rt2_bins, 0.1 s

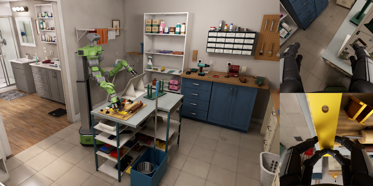R 447 -767 72, 37 -22 -90, 50 87 0, 35, tips 18 -25 146, 18 26 146, -18 7 146, -18 -4 146. L 597 190 185, 71 0 -71, 0 -100 0, 126, tips 18 74 147, 18 -74 147, -18 -74 147, -18 74 147. Base. Camera 636 -2448 896, 1 94 -35, 100 -1 1

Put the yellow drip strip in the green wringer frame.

0 136 135 144 129 128 132 215 128 128 128 128 128 128 128 128 128 128 128 128 128 128 128 128 128 128 0 128 128 128 128 128 128 128 128 128 128 128 128 128 128 128
